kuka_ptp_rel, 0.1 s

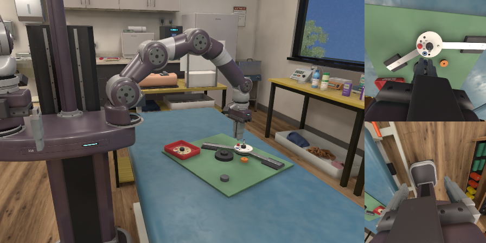R joints -22 -6 23 108 0 55 22, 340 -75 277, 0 0 -100, 0 -100 0, 94. L joints 95 42 20 73 1 45 8, 23 670 94, 1 1 -100, 98 22 1, 10. Torso joints 602. Base. Camera 943 119 518, -90 29 -33, 30 95 1

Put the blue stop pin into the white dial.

R: PTP_REL {A1 0.02, A2 -0.05, A3 0.01, A4 0.06, A5 0.01, A6 -0.03, A7 -0.03}
L: PTP_REL {A1 0.07, A2 0.59, A3 0.10, A4 -0.34, A5 0.02, A6 -0.36, A7 -0.08}
L: GRIP(7.8)
